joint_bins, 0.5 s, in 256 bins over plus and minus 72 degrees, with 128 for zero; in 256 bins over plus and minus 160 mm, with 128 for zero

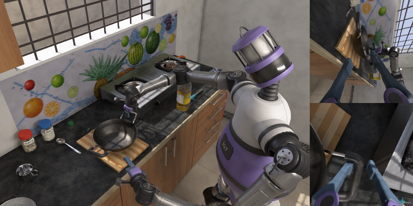R joints 72 46 -77 74 -126 91 58, 602 -436 96, 12 -40 -91, -51 -81 29, 28. L joints 36 9 -27 73 -93 54 -154, 617 -5 126, 32 -92 -22, 7 -21 97, 48. Torso joints 281. Camera 580 786 1049, -9 -80 -59, -99 11 0

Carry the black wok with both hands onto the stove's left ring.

133 119 122 104 121 109 88 71 128 128 128 128 128 128 128 123 128
